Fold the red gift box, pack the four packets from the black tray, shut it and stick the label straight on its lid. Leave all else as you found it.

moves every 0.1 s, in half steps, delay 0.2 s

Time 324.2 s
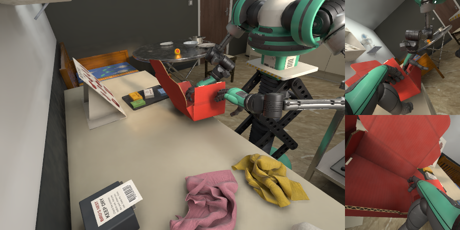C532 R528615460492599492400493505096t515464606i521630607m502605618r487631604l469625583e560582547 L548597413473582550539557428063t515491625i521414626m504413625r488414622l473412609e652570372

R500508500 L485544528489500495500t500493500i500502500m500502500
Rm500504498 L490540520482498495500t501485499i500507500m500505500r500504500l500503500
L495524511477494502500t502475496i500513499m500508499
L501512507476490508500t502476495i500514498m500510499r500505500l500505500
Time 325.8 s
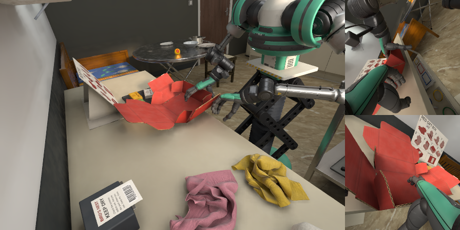C532 R528617460493599492400494505096t516464606i521630607m504631609r487631604l469625583e560582547 L546613420453588493547519414036t515479624i521427625m504428625r488428622l473425609e655568372

hold
hold
hold
hold
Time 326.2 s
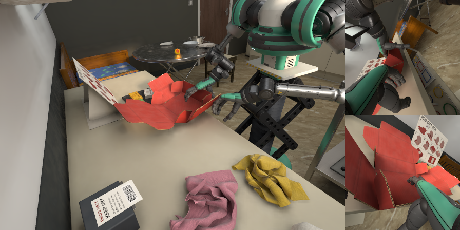C532 R528617460493599492400494505096t516464606i521630607m504631609r487631604l469625583e560582547 L546614420452587491547517413036t515479624i521427625m504428625r488428622l473425609e656569373

L502498501
hold
L502498501
hold
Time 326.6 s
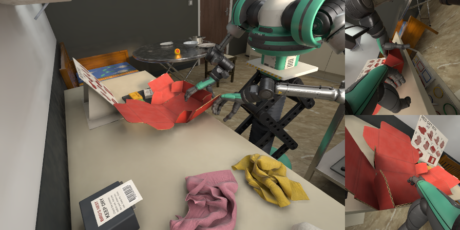C532 R528617460493599492400494505096t516464606i521630607m504631609r487631604l469625583e560582547 L546614420452587491547517413036t515479624i521427625m504428625r488428622l473425609e656569373

hold
R499510502499500497500 L512486481t500503500i500497500m500497500r500497500l500497500
R497520501499500493500 L523474464503500499500
R497524501500500491500 L525464461510498494500t500508500i500493500m500492500r500492500l500492500
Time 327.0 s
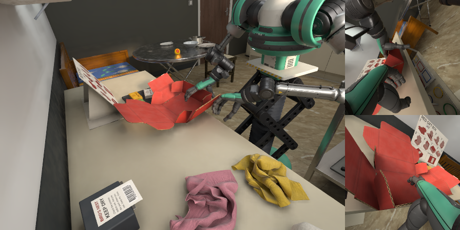C532 R528617460494599491400494505096t516464606i521630607m504631609r487631604l469625583e560582547 L546613420452587491547517413036t515479624i521427625m504428625r488428622l473425609e657569373

R497524501500498491500 L515462467515498488500t500512500i500488500m500488500r500488500l500488500
R497524501499498493500 L503462477520498483500t500516500i500485500m500484500r500485500l500488499
R495526502499500493500 L495466484523496482500t500516500i500485500m500485500r500485500l500490497
R497526501500500491500 L493468487525496481500l500492497
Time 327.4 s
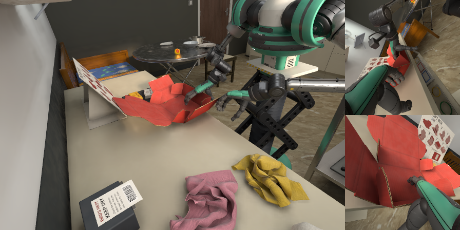C532 R528622460500600491400500504096t516464606i521630607m504631609r487631604l469625583e561582548 L551606413457590497549521415058t515489624i521416626m504417626r488416622l473412610e660557366

R497522501500500491500 L493468487525496481500
R501518503 L492466489525496481500l499496498
R499508502t499500500m500497502 L488464492523496481500
R496466503501498494500m500495504e486488502 L483456498517496480500e466480478
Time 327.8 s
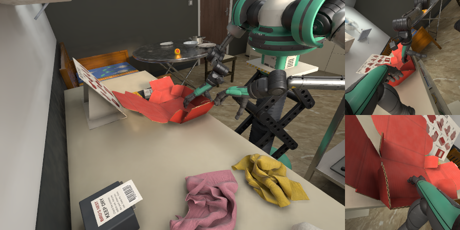C532 R527625460503600491400504504096t516464606i521630607m504634606r487631604l469625583e562582548 L550599411469594513555529421083t515503624i521404626m504405626r488404622l473404606e657554363

R490420502501494494500m499494504e470478501 L479448505507498481500l500501501
R473392504504482497500m500498501e458468499 L478444511499498484500
R460392504510470498500e449460499 L478444516491498487500l500500501
R448394505512462499500m500501499 L477442518488498489500l500499500
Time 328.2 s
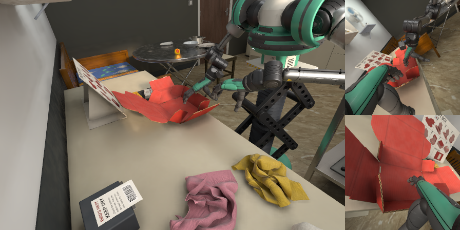C532 R526615460505600492400505501096t515464606i521630607m504629609r487631604l469625583e559580548 L547589411481596521560528425083t515503624i521404626m504404626r488404622l472404606e650551359

R446402504512462499500 L478446516487498491500
R464440504507476499500 L486466511
R487476503
L502498501500500500500
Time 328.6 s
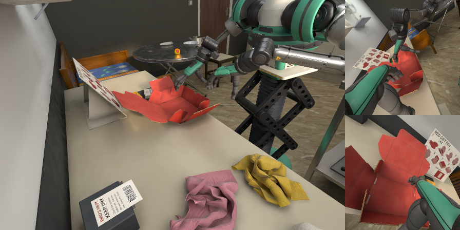C532 R517596461506600500402506479096t515464606i521630607m504630608r487631604l469625583e549571548 L543579414488598514563518425083t515503624i521404626m504404626r488404622l472404606e638547355

hold
hold
hold
hold
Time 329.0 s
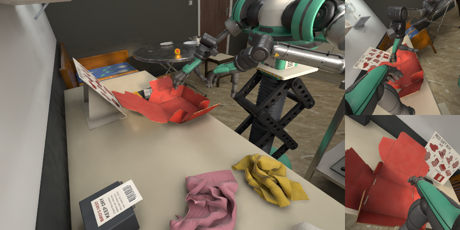C532 R515593461507600501403507475096t515464606i521630607m504630608r487631604l469625583e547570548 L543578414489599513563517424083t515503624i521404626m504404626r488404622l472403606e637548355

R498502499
hold
hold
hold
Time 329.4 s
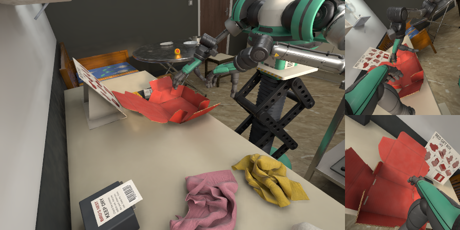C532 R515593461507600501403507476096t515464606i521630607m504630608r487631604l469625583e547570548 L543578414489599513563517424083t515503624i521404626m504404626r488404622l472403606e637548355

B502497500
B508487501
B517474502
B524463502
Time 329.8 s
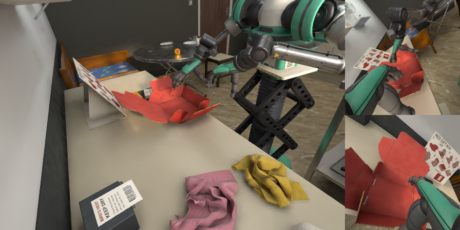C532 R515593462506600502403507476096t515464606i521630607m504630608r487631604l469625583e547570548 L542578415489599513563517424083t515503624i521404626m504404626r488404622l472403606e636548355

B529455502
B531452503
B530454503
B526460503
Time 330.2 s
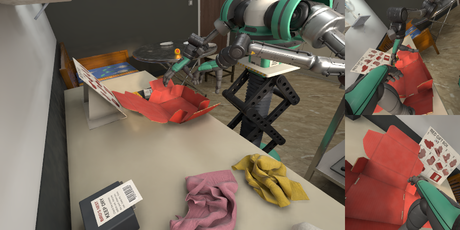C532 R500594474507600501403507475096t515464606i521630607m504630608r487631604l469625583e534570558 L528578427489599513564517425083t515503624i521404626m504404626r488404622l472403606e625548367

B519470502
B511484501
hold
hold
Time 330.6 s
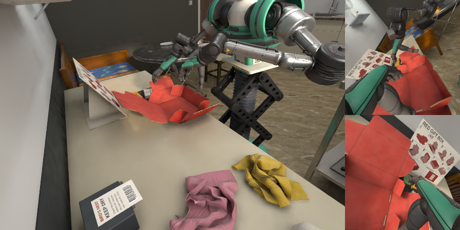C532 R486594486507600501404507474096t515464606i521630607m504630608r487631604l469625583e519570571 L514578439489599512564516425083t515503624i521404626m504404626r488404622l472403606e611548380

hold
hold
hold
hold
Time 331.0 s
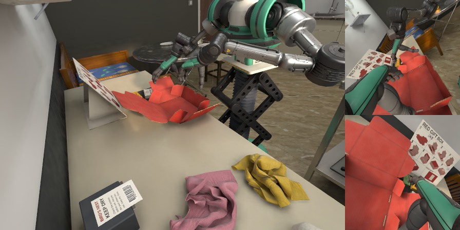C532 R487593484506600502404507474096t515464606i521630607m504630608r487631604l469625583e517570572 L515578438489599513564517425083t515503624i521404626m504404626r488404622l472403606e609548381

hold
hold
hold
hold
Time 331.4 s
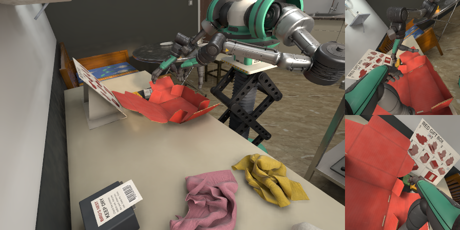C532 R486594485507600501404507474096t515464606i521630607m504630608r487631604l469625583e517570572 L514578439489599513564517425083t515503624i521404626m504404626r488404622l472403606e609548381

E499503
E495516
E490533
E487541
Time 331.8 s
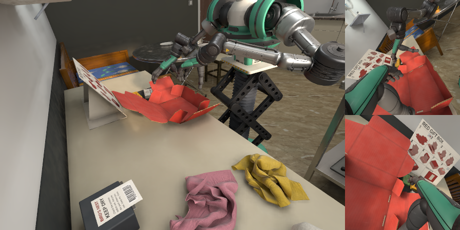C532 R486594485507600501404507474096t515464606i521630607m504630608r487631604l469625583e517570572 L514578439489599513564517425083t515503624i521404626m504404626r488404622l472403606e609548381

E490533
hold
hold
hold
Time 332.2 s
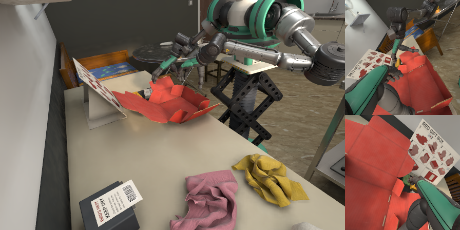C532 R486594485507600501404507474096t515464606i521630607m504630608r487631604l469625583e517570572 L515578438489599513564517425083t515503624i521404626m504404626r488404622l472403606e609548381

hold
hold
hold
hold
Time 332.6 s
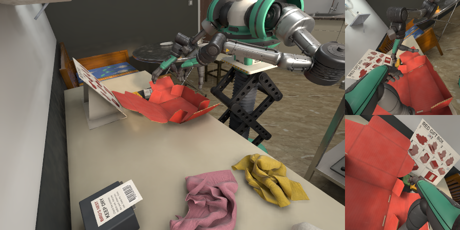C532 R486594485507600501404507474096t515464606i521630607m504630608r487631604l469625583e517570572 L515578438489599513564517425083t515503624i521404626m504404626r488404622l472403606e609548381

Le498524510
Le497550521
Le493564530
Le491564533
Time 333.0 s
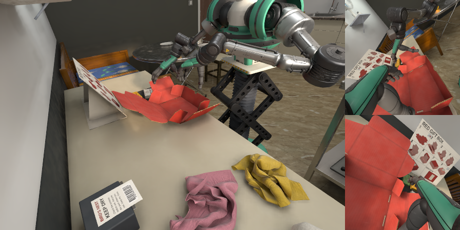C532 R486594485507600501404507474096t515464606i521630607m504630608r487631604l469625583e517570572 L515578439489599513564517425083t515503624i521404626m504404626r488404622l472403606e609550381

Le489562537
Le491544529
hold
hold
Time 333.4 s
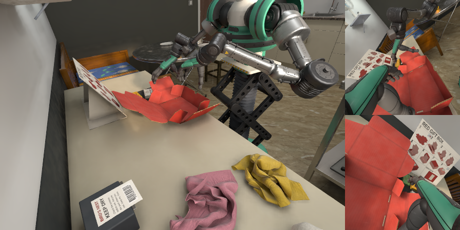C532 R486593485507600501404507474096t515464606i521630607m504630608r487631604l469625583e517570572 L515578438489599513564517425083t515503624i521404626m504404626r488404622l472403606e608563388

R493496497500496500500 L476528528492506494500
R485492495500494500500 L452560555485510489500
R480490495499492502500 L444576564482512487500
R480490495499492502500 L450582560484510488500
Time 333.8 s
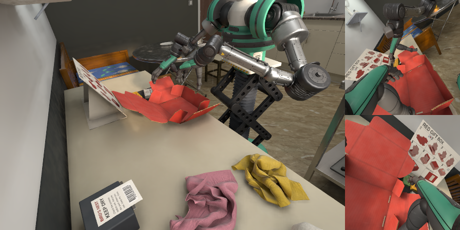C532 R486593485506600502404507473096t515464606i521630607m504630608r487631604l469625583e517570572 L513580440491599511564515424083t515503624i521404626m504404626r488404622l472403606e604566390

R481490493499492502500 L466592544488508492500
R485490493499492502500 L481602526493504497500
R492492494 L493600510
L498590504
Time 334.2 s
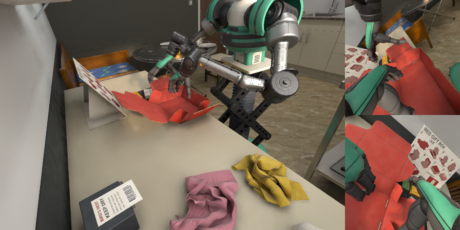C532 R481591483505600502406506467096t515464606i521630607m504630608r487631604l469625583e516568571 L503600452501600500558499419083t515503624i521404626m504404626r488404622l472403606e588572397

R500500500500500500500 L500574500
L500554500
L500530500
hold
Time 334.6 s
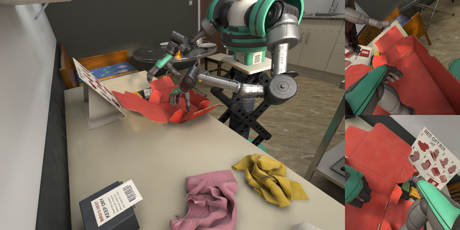C532 R480591483505600502406505466096t515464606i521630607m504630608r487631604l469625583e515568571 L502618453501600499558499419083t515503624i521404626m504404626r488404622l472403606e590576400

hold
hold
hold
L502500501
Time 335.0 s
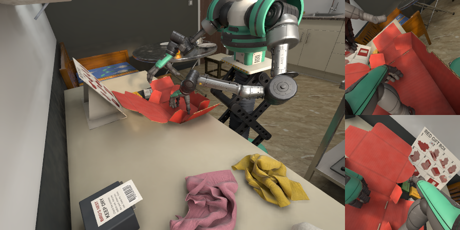C532 R481591483505600501406505466096t515464606i521630607m504630608r487631604l469625583e515568571 L502620453501600499558499419083t515503624i521404626m504404626r488404622l472403606e591577401

R500498500 L502506501
L500510500
L500514500
L501518498
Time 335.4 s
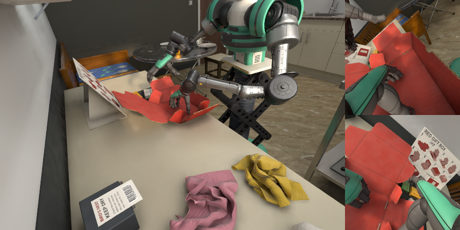C532 R481591483505600502406505466096t515464606i521630607m504630608r487631604l469625583e515568571 L502620453500600499558499419083t515503624i521404626m504404625r488404622l472403606e591577401

Lm499498501
L503518499
Lt500499500
Lm499497501
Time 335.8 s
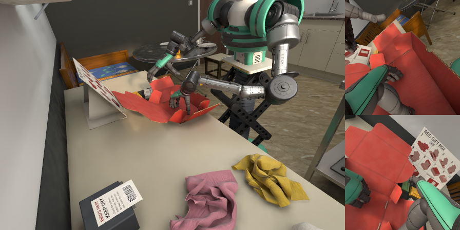C532 R481590483505600501406505466096t515464606i521630607m504630608r487631604l469625583e515568571 L502621453499600500558501419083t515503624i521404626m504406625r488404622l472403606e592577401

L502518496m499496501
hold
R497504496
R491518487498506499500 L502520496t501498501m499495502
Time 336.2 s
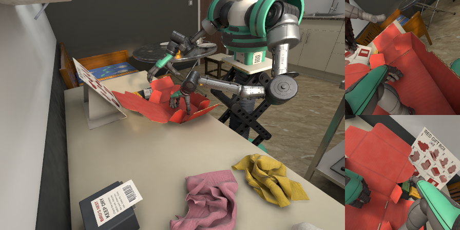C532 R481590483505600501406505466096t515464606i521630607m504630608r487631604l469625583e515568571 L502621453499600500558501418083t515503624i521404626m504406624r488404622l472403606e592577401

R486532474495514497500
R482540467493518497500
R481542465492518498500 Lm499494502
R480542467494518499500
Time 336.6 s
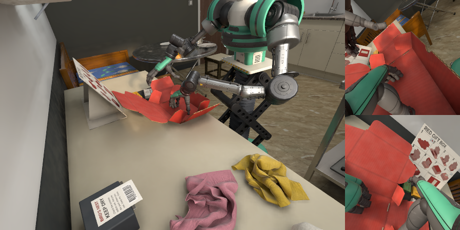C532 R479595480506600499404505472096t515464606i521630607m504630608r487631604l469625583e516569568 L502621453499600500558501418083t515503625i521404626m504406625r488404622l472403606e592577401

R484542468494516499500 Lt500498500m498494501
R500540482494512499500 L503522499m498493501
R516538499496508500500
R524524511498504499500
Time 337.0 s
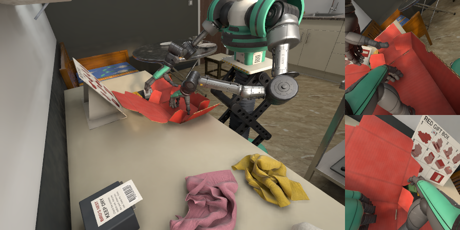C532 R476602473507600494402506482096t515464606i521630607m504630608r487631604l469625583e518573562 L502621453499600500558501418082t515502625i521404626m505405625r488404622l472403606e592577401

R524510515 L501520498m498493501
R524498515502500496500e502500519 L501520498498500495500m498492501
R525494514 Lt501498500
R526496514500500496500
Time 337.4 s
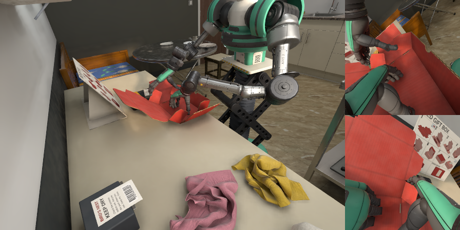C532 R481607475507599492401505486096t515464606i521630607m504632607r487631604l469625583e521576564 L502621453499600500558501418083t515502624i521404626m504405625r488404622l472403606e592577401

R526498516500500496500m499497502
R527500517 Lm498492501
R526504514502500496500m499496503 Lm499491501
R528508511501498494500m499496503
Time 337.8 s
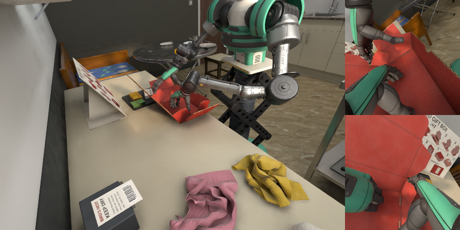C532 R487606478508599492401507485096t515464606i521630607m504633606r487631604l469625583e522576567 L502621453499600501558501418083t515502624i521404626m504405625r488404622l472403606e592577401

R529510509501496494500
R528514511501494494500m500494504
R526516510503492495500
R516514508m500493505 Lm498491500
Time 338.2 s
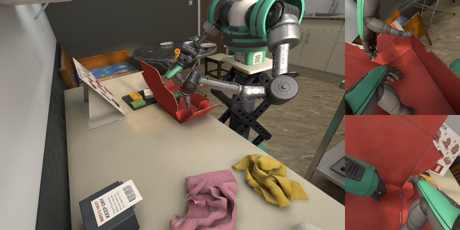C532 R494606480509599492402508484096t515464606i521630607m503633606r487631604l469625583e524577570 L502621453499600500558501418082t515502624i521404626m504405625r488404622l472403606e592577401

Rm500492505 Lt501499501
Lm499490500
Rm501494504
hold
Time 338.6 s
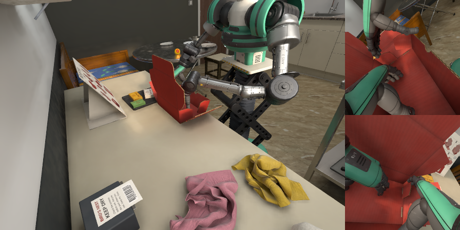C532 R497607482509599493402508481096t515464606i521630607m503630608r487631604l469625583e525577573 L502621453499600500558501418083t515502624i521404626m503403625r488404622l472403606e592577401

R498510499501498494500 Lm500497501
R497516507499488497500 Lt500495501i500502501m500502501
R495522515499476502500m501497502 Lt500491501i500505501m500504501
R494526522499470502500 Lt500490501
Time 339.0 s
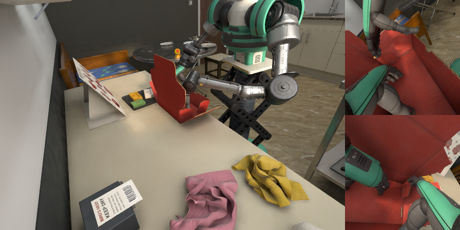C532 R497607482509599493402508481096t515464606i521630607m503629609r487631604l469625583e525577573 L502621453499600500558500418084t515502625i521404626m504402625r488404622l472403606e591577401

R494524522499468502500 Lt500487501i500505500m500505500
R495526515497474507500m501498503
R496528509495484511500 L501522498t501489501
R498526499496500509500m500499503 Lt501491501
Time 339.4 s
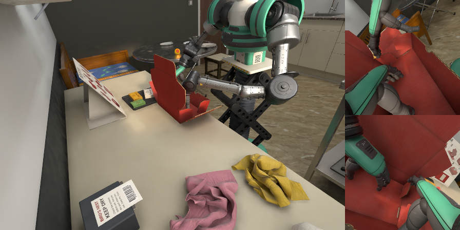C532 R496609486502600492408499461096t515464606i521630607m504629608r487631604l469625583e527574582 L502621453499600500558500419081t514501625i521406626m503403625r488404622l472403606e591577401

R500522491496512505500 Lt501493501i500502501m501503501
R500518482499522497500t501501501 Lt501495500i500501500m501502501
R498516475501530494500 Lt501496500
R496518471503534493500t506501502m499495503
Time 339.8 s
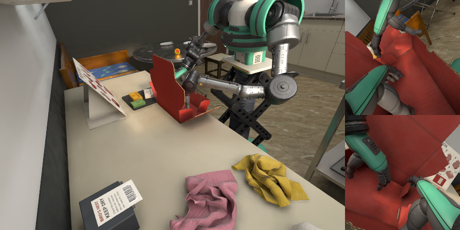C532 R496611486494599488409489461096t512463605i521630607m505632608r487631604l469625583e530575586 L502621453499600500558500419080t514501625i521406626m503404625r488404622l472403606e591577402

R496520471503534493500t507501502 Lt501497501i500499500m501501501
R496520480503524495500t509501502
R497522488m500494504 Lt501498500
Rt511500501 Lt501499500m500500501
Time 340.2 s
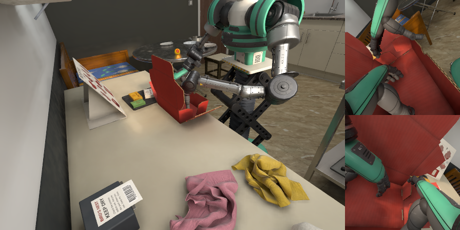C532 R497610481494599490402492483096t510464606i521630607m504632607r487631604l469625583e531581576 L502621453499600500558500419081t514501625i521407626m504404625r488404622l472403606e591577402

Rt512500501m500493504 Li500498500
Rt512500501
Rm500493504 Lt501499500
Rt510500500
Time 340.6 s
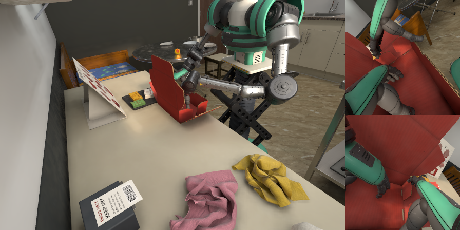C532 R496610481494599490402493484096t513464606i521630607m504632607r487631604l469625583e531581573 L502621453499600500558501419081t514502624i521407626m503405625r488404622l472403606e591577402

Rm501493504 Lt501500500
R498524495
R497526492501508498500m501493504
R497528488501514498500
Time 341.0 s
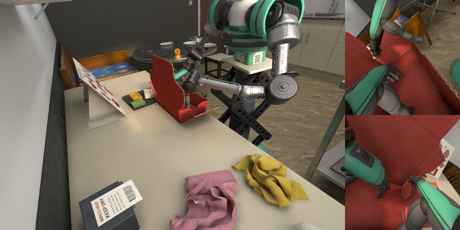C532 R496610481494599490402493484096t516463606i521630607m504631607r487631604l469625583e531581573 L502621453499600500558501419081t514502624i521406626m503405625r488404622l472403606e591578402

R499530484502516501500t507501500m500493504
R499530484501516503500
R498530486501512503500
L502524496
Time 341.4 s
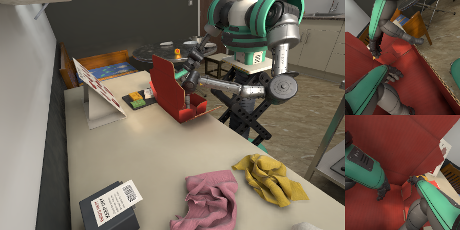C532 R496610480493599490401492491096t514463606i521630607m505629608r487631604l469625583e532583570 L502621454499600500558501419081t514502624i521406626m503405625r488404622l472403606e591577402

R497530492503506504500
R499528493m500495504
Rt510502502
Rm499496503
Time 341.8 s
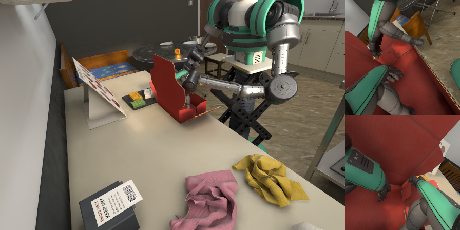C532 R496610479493599490400493494096t514463605i521630607m505629608r487631604l469625583e532583568 L502621454499600500558501419082t514502624i521406626m503405625r488404622l472403606e591578402

Rt511503502
hold
hold
Rt511503502m500496502 L497484496
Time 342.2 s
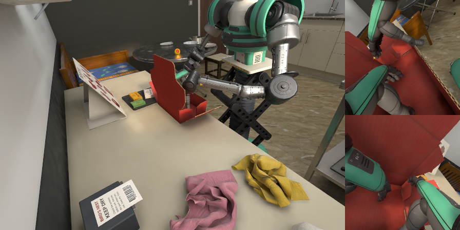C532 R496610479493599490400492494096t514463605i521630607m504629609r487631604l469625583e532583568 L502621454499600500558501418082t514502624i521406626m503405625r488404622l472403606e591578402

L502460496t501497500i500500499m501504500r500502500
L497426496t500491500i500507500m501510500r500507500l500505502
Rt509504503m500497503 L500408496t500488500i500511500m500512500r500511500l500508503
Rm500498502 L507398485502500501500t500488500i500512500m500512500r500511500l500508503
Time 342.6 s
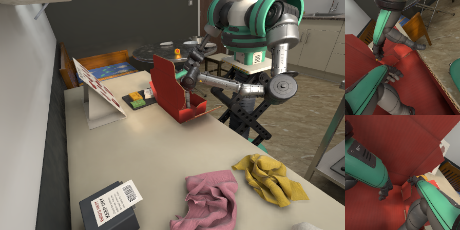C532 R496610479493599490400493494096t516462605i521630607m504629608r487631604l469625583e532583568 L503615453500600499558499418078t515500624i521406625m504407625r488405622l472403606e590577401

L516408470505500503500t500489500i500510500m500512500r500511500l500510501
R498528495t509504503 L535434444513500506500t500490500i500511500m500512500r500512500l500512500
Rt508505503 L552462421518502508500t500491500i500511500m500505500r500511500l500510499
L563478408520502509500t500497500i500506500m500505500r500506500l500504500e615454461
